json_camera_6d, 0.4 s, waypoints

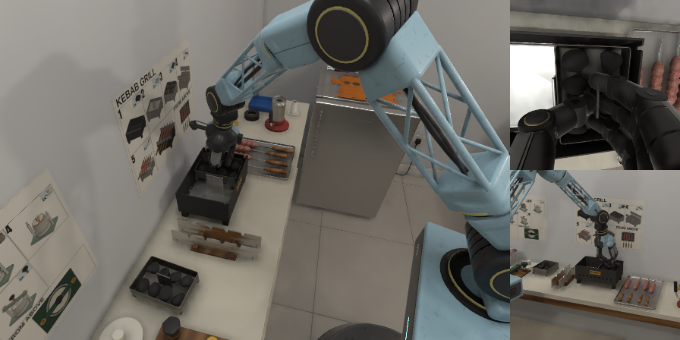R -122 -35 1054, -15 57 81, 26 -76 59, 0, tips 0 -10 175, 30 1 176, 0 12 179, -30 2 177. Base. Camera 1658, 4 -75 -66
{"arm": {"position": [-0.122, -0.035, 1.054], "rotation": [-0.953, -0.301, 0.032, 0.260, -0.763, 0.592], "gripper": 0.000, "thumb": [0.000, -0.010, 0.175], "index": [0.030, 0.001, 0.176], "middle": [0.000, 0.012, 0.179], "ring": [-0.030, 0.002, 0.177]}, "base": [0.000, 0.000, 0.000]}

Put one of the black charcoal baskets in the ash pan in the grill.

{"arm": {"position": [-0.122, -0.020, 1.068], "rotation": [-0.954, -0.300, 0.016, 0.250, -0.762, 0.597], "gripper": 0.000, "thumb": [0.000, -0.001, 0.171], "index": [0.030, 0.001, 0.177], "middle": [0.000, -0.005, 0.171], "ring": [-0.030, 0.002, 0.177]}, "base": [-0.001, 0.000, 0.000]}
